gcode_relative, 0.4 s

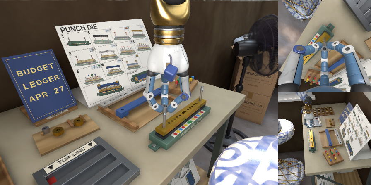R 382 5 908, 0 0 -100, 98 20 0, 12, tips 0 -15 146, 12 7 146, -12 6 146. Base. Camera 158 301 1126, 65 -61 -44, -69 -72 -2

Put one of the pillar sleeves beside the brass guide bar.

G91 G1 X0.0 Y0.4 Z-10.9 A0.0 B0.0 C0.0 S0.0
